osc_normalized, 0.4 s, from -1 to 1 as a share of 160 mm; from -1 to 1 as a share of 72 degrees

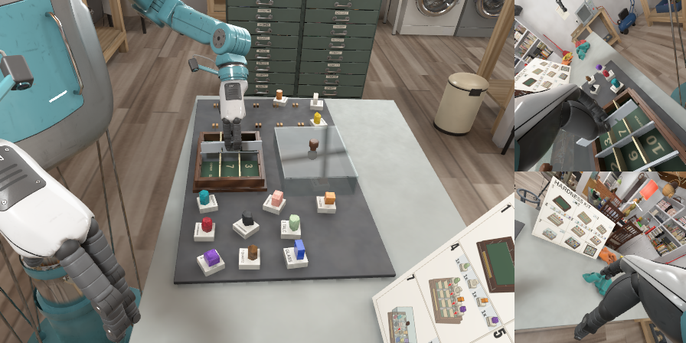R 485 -190 295, 0 0 -100, 100 0 0, 96, tips 15 -12 123, 21 106 124, 4 106 125. L 298 316 90, 0 0 -100, -65 76 0, 0, tips 15 -38 124, 21 -52 126, 4 -54 125. Base. Camera 721 -289 584, -40 68 -62, 85 52 2

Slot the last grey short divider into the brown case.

[0.000, 0.000, 0.000, 0.000, 0.000, 0.000, -1.00, 0.000, 0.000, 0.000, 0.000, 0.000, 0.000, 0.000, 0.000, 0.000, 0.028, -0.082, -0.054, 0.006, 0.003, -0.063, 1.00, 0.000, 0.000, 0.000, 0.000, 0.000, 0.000, 0.000, 0.000, 0.000, 0.000, 0.000, 0.000]
